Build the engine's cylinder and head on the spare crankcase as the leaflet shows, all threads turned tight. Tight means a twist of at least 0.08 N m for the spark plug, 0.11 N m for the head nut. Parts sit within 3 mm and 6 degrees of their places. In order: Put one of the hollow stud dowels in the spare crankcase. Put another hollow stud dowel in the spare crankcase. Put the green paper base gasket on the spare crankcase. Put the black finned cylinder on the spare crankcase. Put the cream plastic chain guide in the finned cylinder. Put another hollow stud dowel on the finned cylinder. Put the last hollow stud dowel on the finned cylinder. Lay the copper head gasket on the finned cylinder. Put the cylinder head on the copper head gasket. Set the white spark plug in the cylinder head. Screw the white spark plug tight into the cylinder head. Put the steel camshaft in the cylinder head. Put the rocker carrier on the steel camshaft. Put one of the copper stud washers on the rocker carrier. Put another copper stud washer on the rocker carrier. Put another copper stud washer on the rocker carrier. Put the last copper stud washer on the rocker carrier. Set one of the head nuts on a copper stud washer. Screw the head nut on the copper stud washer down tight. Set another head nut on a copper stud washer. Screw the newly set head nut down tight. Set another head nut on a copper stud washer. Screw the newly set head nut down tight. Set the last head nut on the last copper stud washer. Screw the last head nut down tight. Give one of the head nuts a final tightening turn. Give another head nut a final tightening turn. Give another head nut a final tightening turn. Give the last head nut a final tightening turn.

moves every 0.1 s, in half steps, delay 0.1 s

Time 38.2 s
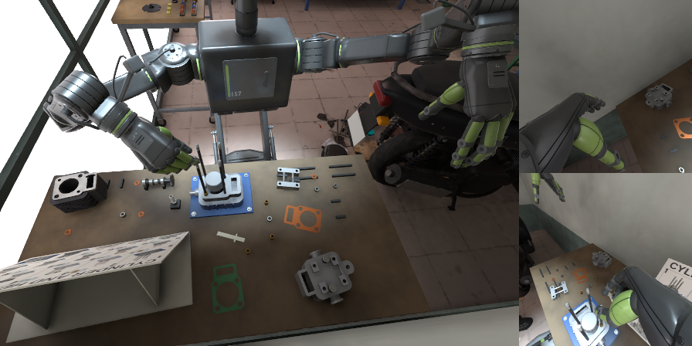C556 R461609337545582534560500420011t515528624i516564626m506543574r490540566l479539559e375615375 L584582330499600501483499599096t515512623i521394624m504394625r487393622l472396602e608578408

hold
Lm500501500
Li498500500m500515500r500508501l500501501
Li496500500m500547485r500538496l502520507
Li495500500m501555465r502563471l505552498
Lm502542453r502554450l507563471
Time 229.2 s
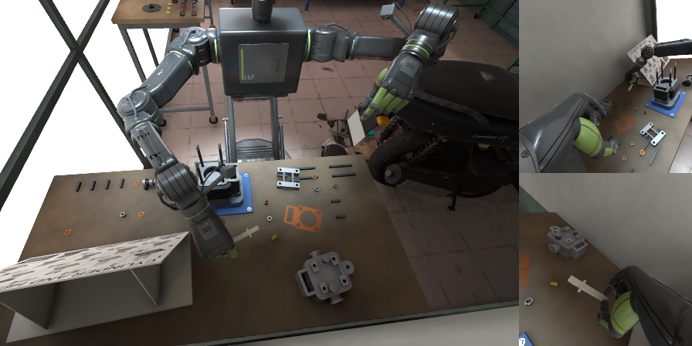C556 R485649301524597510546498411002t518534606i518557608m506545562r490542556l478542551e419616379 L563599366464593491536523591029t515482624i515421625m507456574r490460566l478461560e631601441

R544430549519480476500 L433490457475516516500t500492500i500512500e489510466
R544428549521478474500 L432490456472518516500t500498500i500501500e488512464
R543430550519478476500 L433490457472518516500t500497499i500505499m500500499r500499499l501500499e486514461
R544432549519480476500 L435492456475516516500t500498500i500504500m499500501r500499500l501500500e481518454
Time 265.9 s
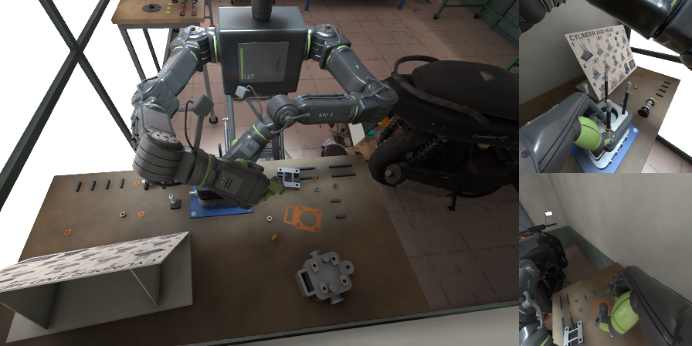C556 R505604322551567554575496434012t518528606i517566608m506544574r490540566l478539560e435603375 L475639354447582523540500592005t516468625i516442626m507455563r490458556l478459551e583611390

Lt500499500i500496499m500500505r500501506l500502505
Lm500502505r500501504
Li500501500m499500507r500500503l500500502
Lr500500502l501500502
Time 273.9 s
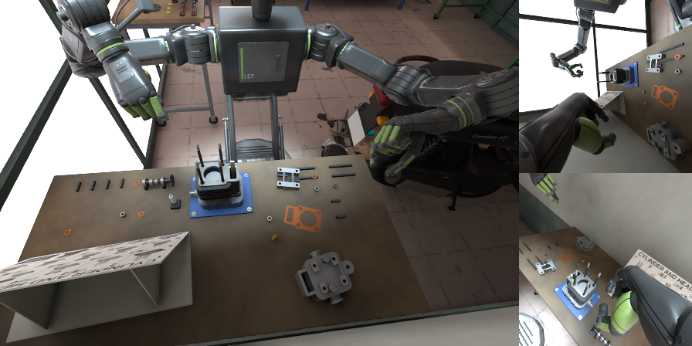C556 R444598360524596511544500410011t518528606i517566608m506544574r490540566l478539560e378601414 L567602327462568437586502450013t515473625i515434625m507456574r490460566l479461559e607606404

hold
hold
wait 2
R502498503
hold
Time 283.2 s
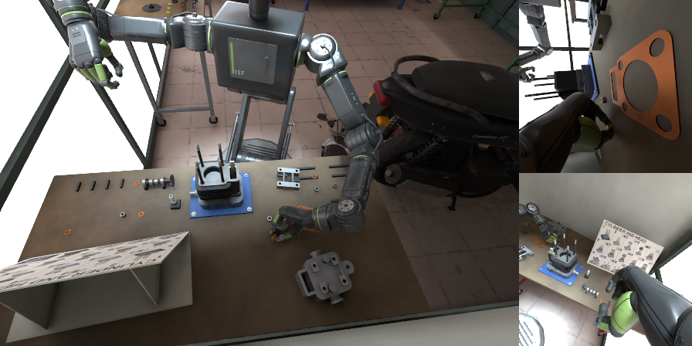C556 R410598387526596502511500401011t518528606i517566608m506544574r490540566l478539560e367601460 L515671313442567453563500422000t515464624i516442626m507455562r490458556l478458551e585641382

L501486502t501494498i500507498m500500501r500500501l501501501
L501488502t501495499i500506499m500501503r500501502l501501502
L501490502t501494499m500501504r500501503l501501503
Li501506498m500501504r500501503
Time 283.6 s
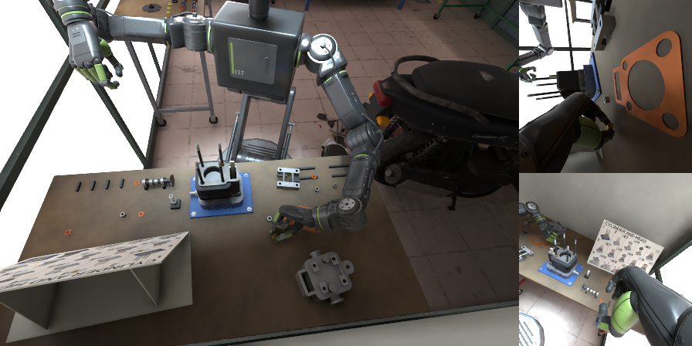C556 R410598387526596502511500401011t518528606i517566608m506544574r490540566l478539560e367601460 L515670313442567453563500422000t515464625i516442626m507456564r490458557l479459552e585641381

Ll500501502
hold
hold
L500494503
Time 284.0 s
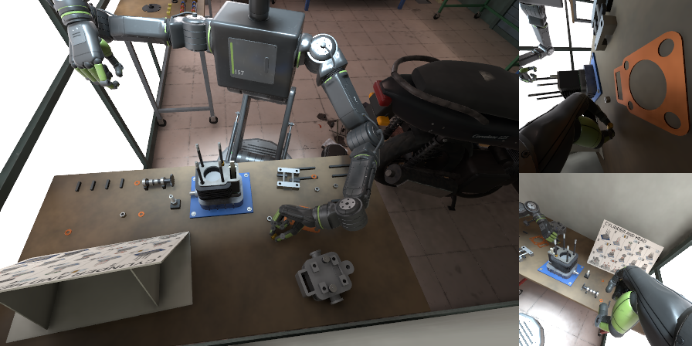C556 R410598387526596502511500401011t518528606i517566608m506544574r490540566l478539560e367601460 L515669313442567453563500422000t516464625i516442626m507456567r490459560l478460554e585640381

L500488503
L501484502t500493498i501507498
L501484502
L501486502
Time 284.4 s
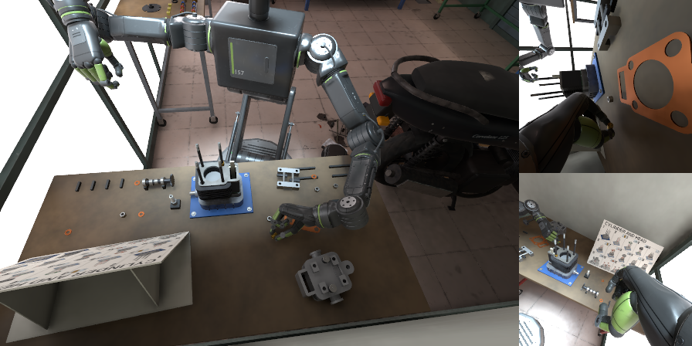C556 R410598387526596502511500401011t518528606i517566608m506544574r490540566l478539560e367601460 L515667313442567453563500422000t516464625i516442626m507456567r490459560l478460554e585640381

L501488502
L501492502
hold
hold
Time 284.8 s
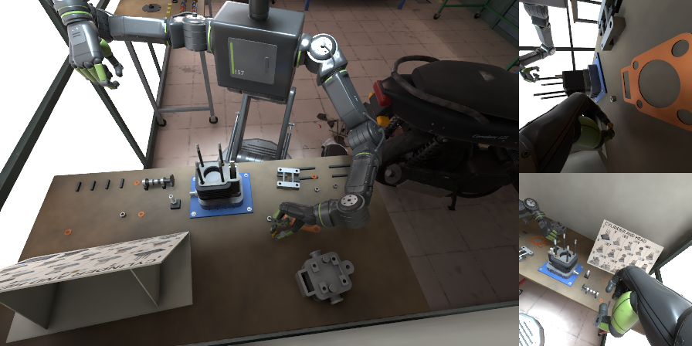C556 R410598387526596502511500401011t518528606i517566608m506544574r490540566l478539560e367601460 L515665313442567453563500422000t515464625i516442626m507456567r490459560l478460554e585639381

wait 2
L494490505506498498500
L486480508513494498500
L477470510519488496500
L472464513525484494500
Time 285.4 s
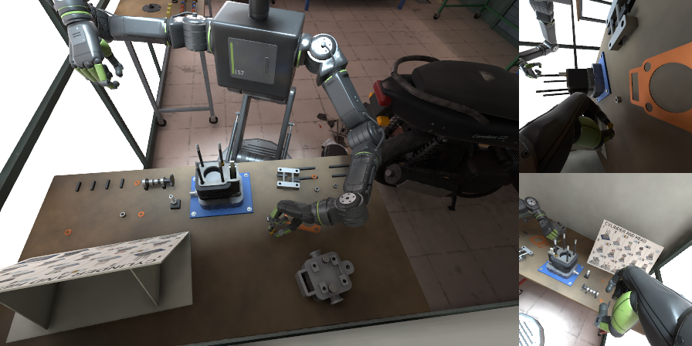C556 R410598386526596502511500401011t518528606i517566608m506544574r490540566l478539560e367601460 L513663314445571456566504425000t515464625i516442626m507456567r490459560l478460554e585638380

L466458515530482493500
L465456516530482493500
L466456515530480493500
L466456515531480492500
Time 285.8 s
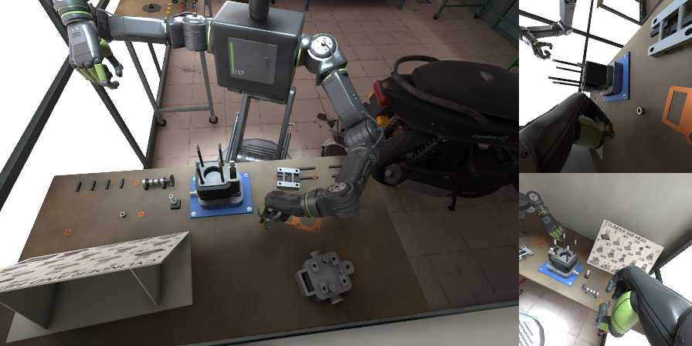C556 R410598387526596502511500401011t518528606i517566608m506544574r490540566l478539560e367601460 L506655317455582465576514436000t515464625i516442626m507456567r490459560l478460554e581634377

L465456516532482493500
L466458515530482493500e477468482
L468458514530480493500
L468456514531480492500
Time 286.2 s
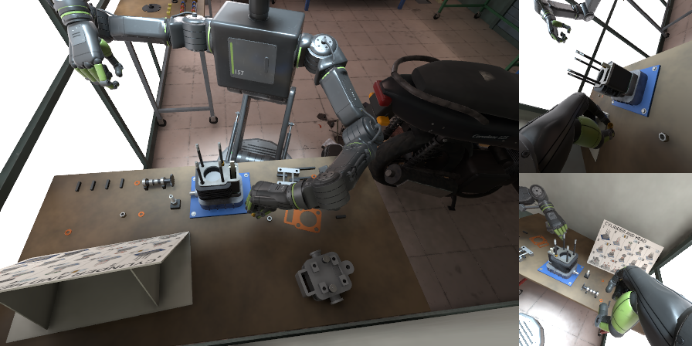C556 R410598386526596502511500401011t518528606i517566608m506544574r490540566l478539560e367601460 L498646321465591480585522452000t515464625i516442626m507456567r490459560l478460554e576628373

L466458515532482493500
L466458515531482494500
L468458514530480493500
L468458514531480492500
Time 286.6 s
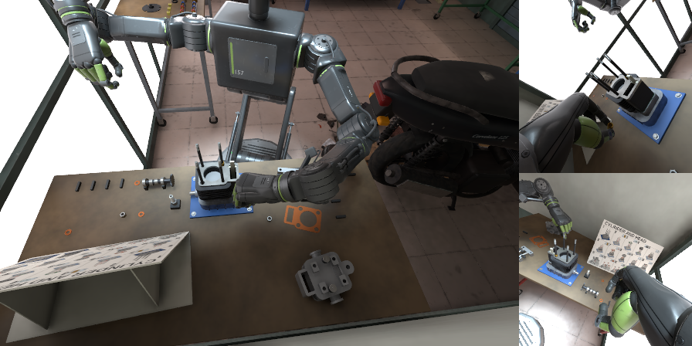C556 R410598386526596502511500401011t518528606i517566608m506544574r490540566l478539560e366601460 L491638324472596498592526470000t515464625i516442626m507456567r490459560l478460554e570622370

L468458514531480492500
L468458514530482493500
L468458514530482493500
L468460514530480493500
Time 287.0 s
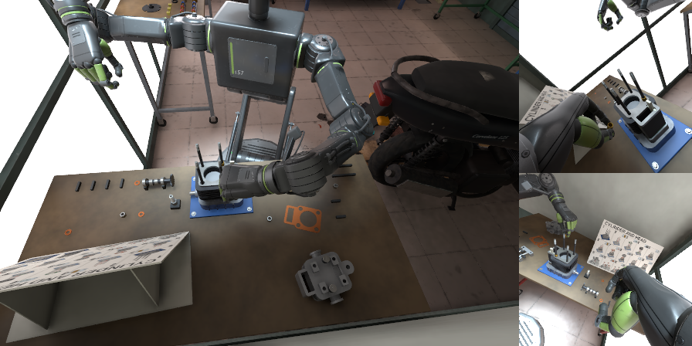C556 R410598387526596502511500401011t518528606i517566608m506544574r490540566l478539560e366601460 L484629328477596517596524490000t515464625i516442626m507456567r490459560l478460554e562616368

L470460513530480493500
L469460516532480493500
L469460516532482493500
L468460514530482493500e467464500
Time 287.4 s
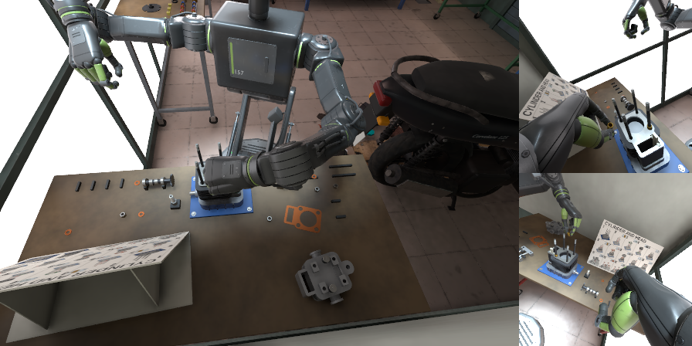C556 R410598387526596502511500401011t518528606i517566608m506544574r490540566l478539560e366601460 L477621331479591536598518509000t515464625i516442626m507456567r490459560l478460554e555610367

L470460513530480493500e470464500
L469462516530480493500e468476501
L470468517530482493500e466482501
L471470514525484494500
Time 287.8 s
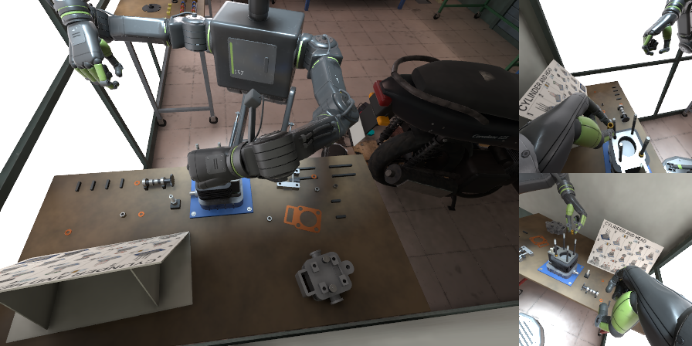C556 R410598387526596502511500401011t518528606i517566608m506544574r490540566l478539560e367601460 L469612335479582553596508526000t515464625i516442626m507456567r490459560l478460554e548604367

L474482512521486494500
L480494513515490496500
L490508507509494498500
L500518503
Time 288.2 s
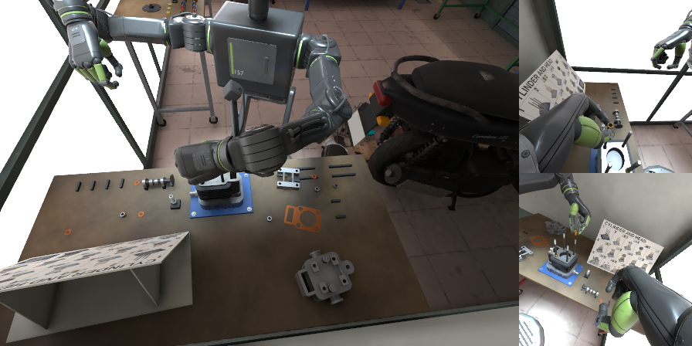C556 R410598387526596502511500401011t518528606i517566608m506544574r490540566l478539560e367601460 L463610338477575562594500535000t515464625i516442626m507456567r490459560l478460554e543601368

hold
L504502502
L502498503
hold
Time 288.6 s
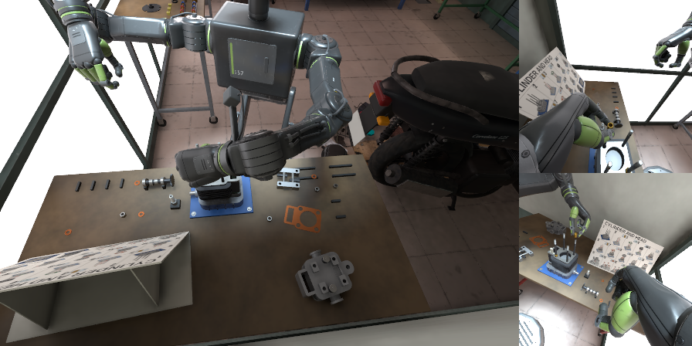C556 R410598386526596502511500401011t518528606i517566608m506544574r490540566l478539560e367601460 L463612338477575562593499536000t515464625i516442626m507456567r490459560l478460554e544603367

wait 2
L503500500
L502504499
L500508497
L502508499
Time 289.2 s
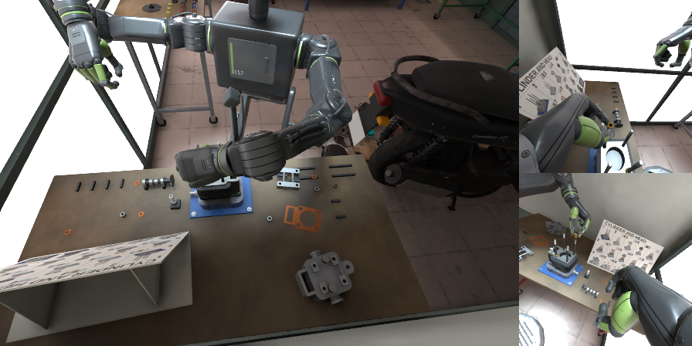C556 R410598387526596502511500401011t518528606i517566608m506544574r490540566l478539560e367601460 L463613337477575562593499536000t515464625i516442626m507456567r490459560l478460554e544604367

L503508500
L503510500
L503510500
L502510503
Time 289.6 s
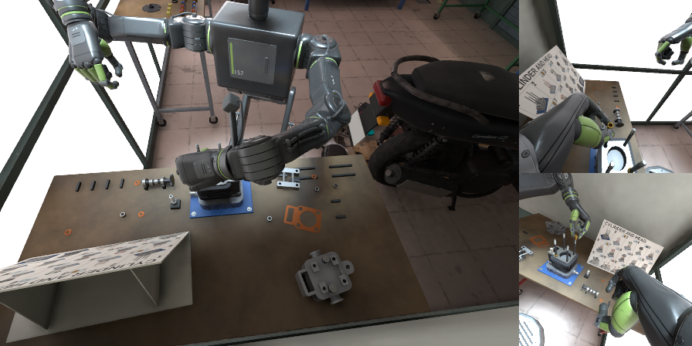C556 R410598387526596502511500401011t518528606i517566608m506544574r490540566l478539560e367601460 L463615337477575562593499536000t515464625i516442626m507456567r490459560l478460554e544605367

L502508503
L504506502
L503504500
hold
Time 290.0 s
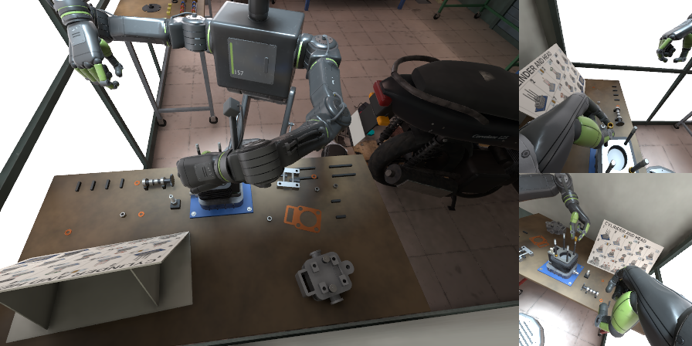C556 R410598387526596502511500401011t518528606i517566608m506544574r490540566l478539560e367601460 L463617337477575562593499536000t515464625i516442626m507456567r490459560l478460554e544607367

L502500503
hold
hold
L503506500
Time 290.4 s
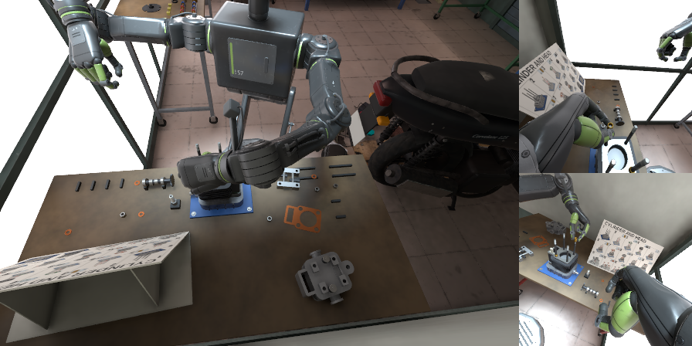C556 R410598387526596502511500401011t518528606i517566608m506544574r490540566l478539560e367601460 L463618337477575562593499536000t515464625i516442626m507456567r490459560l478460554e545607367

L501518502
L501536502
L503548500t500492497i501506498
L503556500
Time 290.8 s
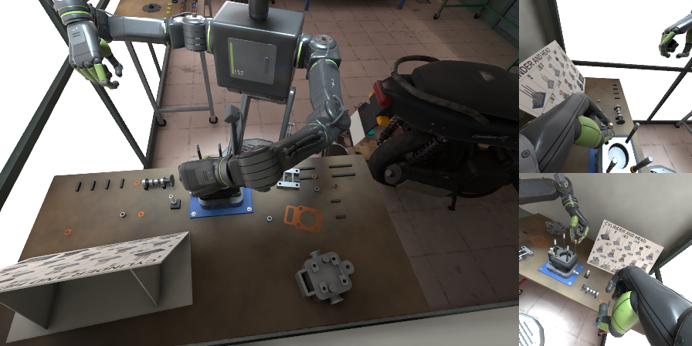C556 R410598387526596502511500401011t518528606i517566608m506544574r490540566l478539560e367601460 L463622337477575562593499536000t515464625i516442626m507456567r490459560l478460554e545610367

L503556500e507528500
L503546500e504520499
L503536500
L501524502
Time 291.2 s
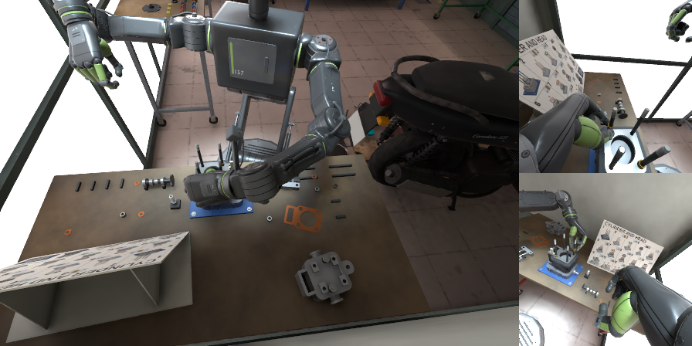C556 R410598387526596502511500401011t518528606i517566608m506544574r490540566l478539560e367601460 L463634337477574563593499536000t515464624i516442626m507456567r490459560l478460554e547616367

L501514502
hold
hold
L501498502
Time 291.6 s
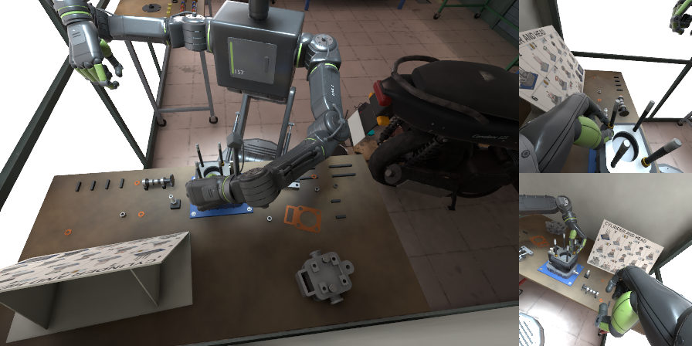C556 R410598387526596502511500401011t518528606i517566608m506544574r490540566l478539560e366600461 L463638337477575562593499536000t515464624i516443626m507456567r490459560l478460554e548618367

hold
hold
L501502502
L501508502
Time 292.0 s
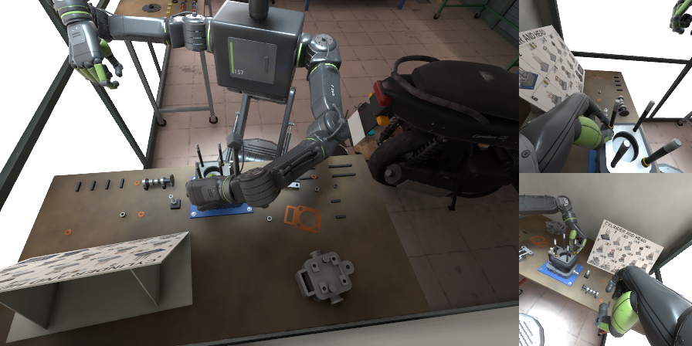C556 R410598387526596502511500401011t518528606i517566608m506544574r490540566l478539560e366600461 L463638337477575562593499536000t515464624i516443626m507456567r490459560l478460554e547618367

L501510502
L501508502
L501498502i501506498
Lt500492498i501507498m500500499r500500499l501499499
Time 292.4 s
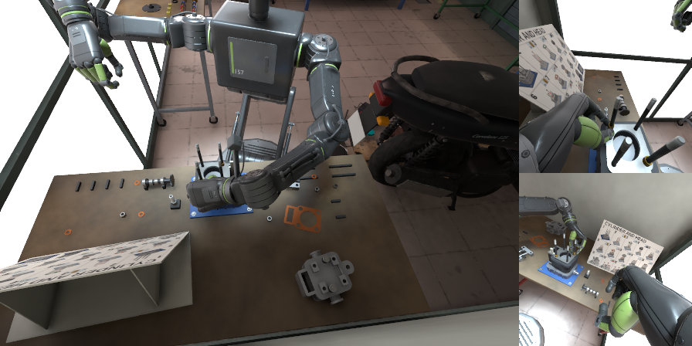C556 R410598387526596502511500401011t518528606i517566608m506544574r490540566l478539560e366600461 L463639337476574562593500536000t516463624i516443626m507456567r490459560l478460554e547619367

hold
Lr500499499
Lm500499499
hold
Lt501490497i501507498r500500499l500500499
L501500502t501489497i501508498m500500498
L504502502t501488496i501510497r499499498l500500498
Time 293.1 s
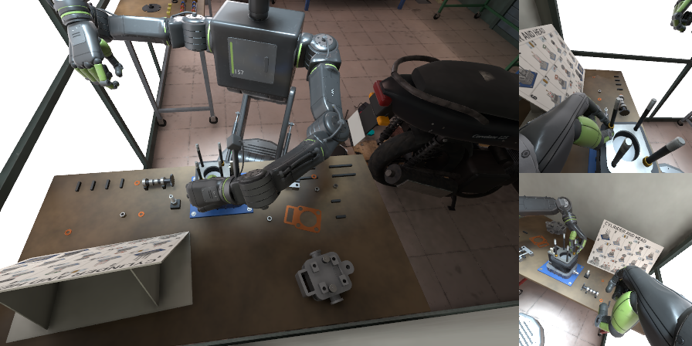C556 R410598387526596502511500401011t518528606i517566608m506544574r490540566l478539560e366601461 L463639337477575562593499536000t515464624i516443626m507455566r490458558l479459553e547619367

L504504502t501487496i502511496m500500498
L501506502i502512496r500499498l500499499
hold
L501498502m500500499r500500499
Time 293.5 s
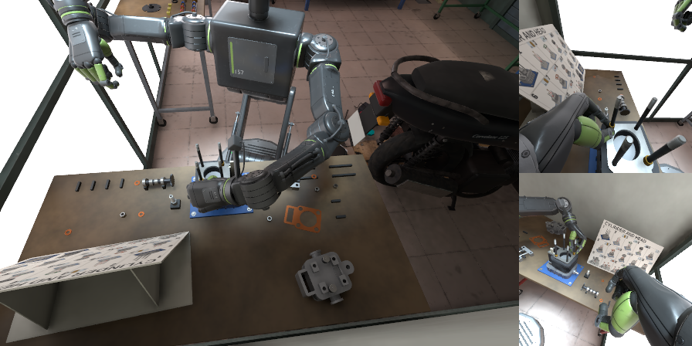C556 R410598387526596502511500401011t518528606i517566608m506544574r490540566l478539560e366600461 L463639336476574562593500536000t517463624i516444626m507455564r490457556l478458551e548619367

hold
L501498504
hold
hold
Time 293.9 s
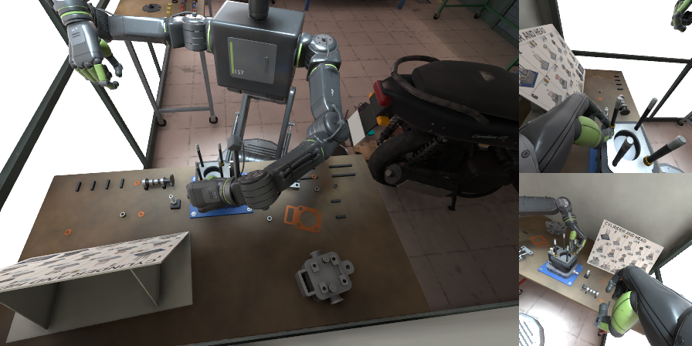C556 R410598386526596503511500401011t518528606i517566608m506544574r490540566l478539560e366601461 L463639336477575562593499536000t516462624i516445626m507455563r490457556l478458551e547619367

hold
Lt500491497i501508497
Lt500496499i501503499
L501500504501502502500t500501500i500499500
Lt500503500i500497500
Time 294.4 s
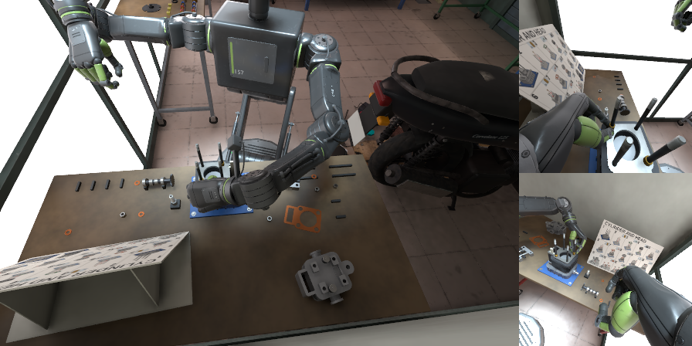C556 R410598387526596502511500401011t518528606i517566608m506544574r490540566l478539560e366601461 L463639336476575562593500536000t515462624i516444626m507455563r490457556l478458551e548619367

Lt500505500i499496500
Lt500508500i499492499m500500502r500500503l500500502
Lt500508500m499501507r500501504l501502505
Lt499508500i499497500m499501505r500504505l500501503
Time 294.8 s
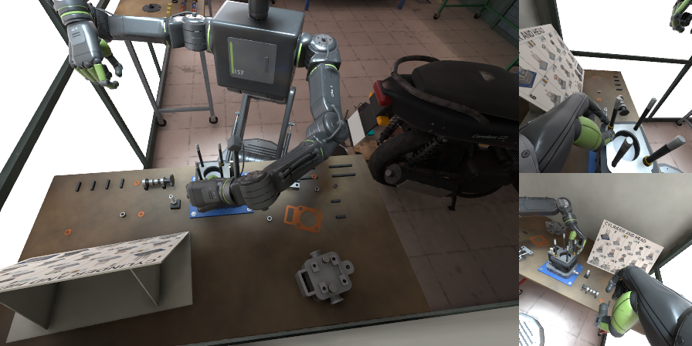C556 R410598387526596502511500401011t518528606i517566608m506544574r490540566l478539560e366601461 L463639337477574563594500535004t516466624i516440626m507455563r490457557l478458552e547619367

Lm500503505r500502505l501502505
Li500501500m500501504r500499504
Lt498503501r500499503
L503494500t498502501m500500502r500500502l500500502
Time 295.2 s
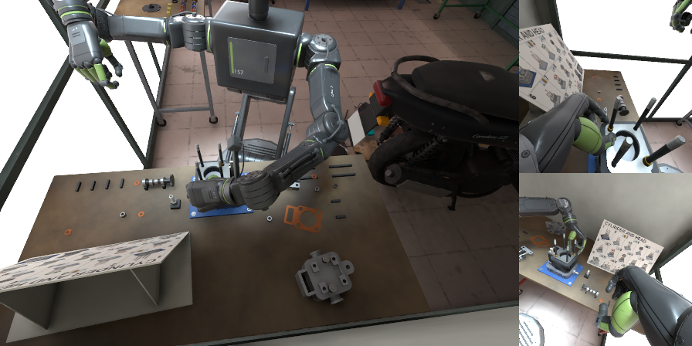C556 R410598387526596502511500401011t518528606i517566608m506544574r490540566l478539560e366600461 L463639337477574563594500535011t516473624i515436625m507458571r490459564l479461558e547619367

L503490500m500499502
L502488503t498500500r500501501l500500501
L502486503t500496500
L502486503m500499501r500500501
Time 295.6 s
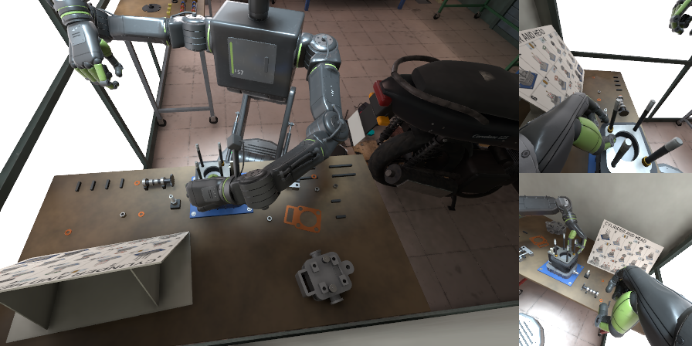C556 R410598386526596502511500401011t518528606i517566608m506544574r490540566l478539560e366600460 L463638337477574563594500535013t514474625i515436625m507457573r490460565l478461559e547619367

L501490502t501496500
hold
hold
hold
hold
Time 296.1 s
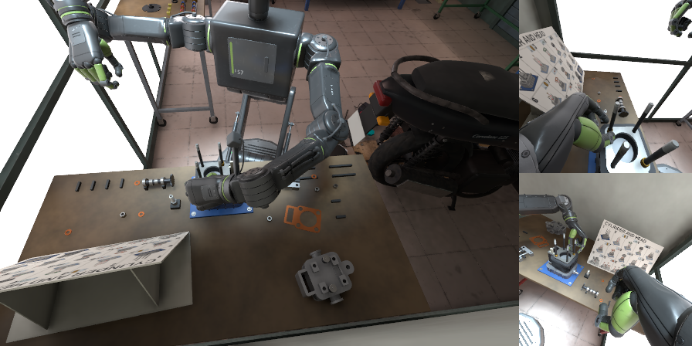C556 R410598387526596502511500401011t518528606i517566608m506544574r490540566l478539560e366600461 L463637337477574563594500535009t515470625i515436625m507456574r490460566l478461559e547618367

hold
L504488502t500502500i500499500
L504478502
L501460502
L501444502i500499500
L502430503
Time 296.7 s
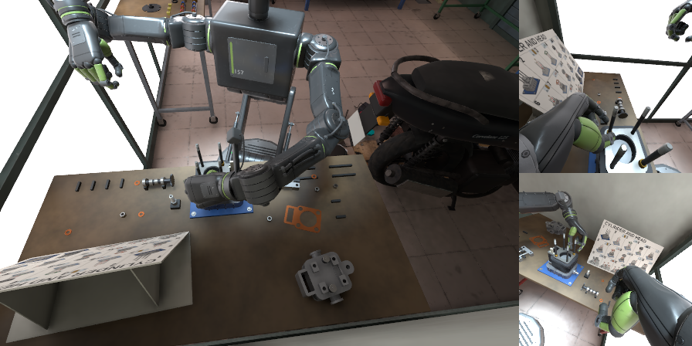C556 R410598387526596502511500401011t518528606i517566608m506544574r490540566l478539560e366600461 L463632337477574563594500535011t515471625i515435625m507456574r490460566l478461559e546616367

L502424503
L502430503
L502440503
L502454503
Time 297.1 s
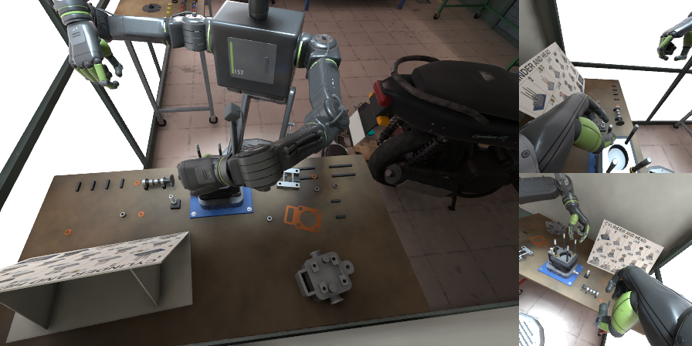C556 R410598387526596502511500401011t518528606i517566608m506544574r490540566l478539560e366600461 L463617337477574563594500535011t515471625i515435625m507456574r490460566l478461559e543607367

L502468503
L504482502
L504494502
hold
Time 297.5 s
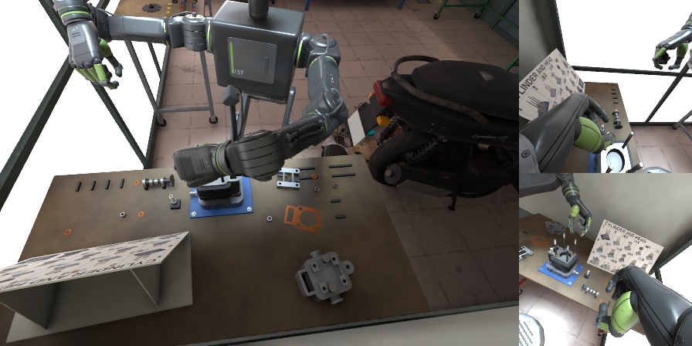C556 R410598387526596502511500401011t518528606i517566608m506544574r490540566l478539560e366600460 L463611337477574563594500535011t515471625i515435625m507456574r490460566l478461559e542603368

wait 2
Lt500502500i499498501
Lt500510501i499488502
Lt500524502i499474502
Lt500534499i500466498
Lt501531497i501472496
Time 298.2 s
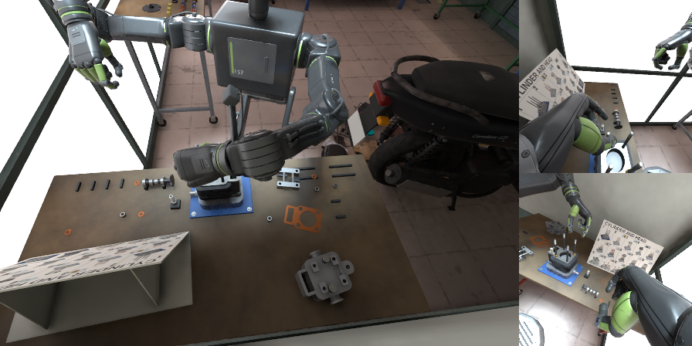C556 R410598387526596502511500401011t518528606i517566608m506544574r490540566l478539560e366600460 L463610337477574563594500535027t515481626i514422628m507456574r490460566l478461559e542603368

hold
hold
hold
hold
